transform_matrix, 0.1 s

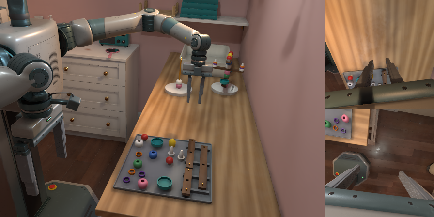R 343 -410 227, 0 0 -100, 0 -100 0, 128. L 680 243 152, 0 -16 -99, 100 4 0, 40. Base. Camera 685 -894 698, -11 88 -47, 99 16 5
right matrix: 1.000 0.000 -0.002 0.343 0.000 -1.000 -0.001 -0.410 -0.002 0.001 -1.000 0.227; gripper: 0.128
left matrix: -0.042 0.999 0.005 0.680 0.985 0.043 -0.165 0.243 -0.165 -0.002 -0.986 0.152; gripper: 0.040
base: 0.000 0.000 0.000

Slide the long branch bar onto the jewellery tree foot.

right matrix: 1.000 0.000 -0.002 0.343 0.000 -1.000 -0.001 -0.410 -0.002 0.001 -1.000 0.226
left matrix: -0.033 0.999 0.011 0.695 0.992 0.034 -0.121 0.177 -0.121 0.007 -0.993 0.140
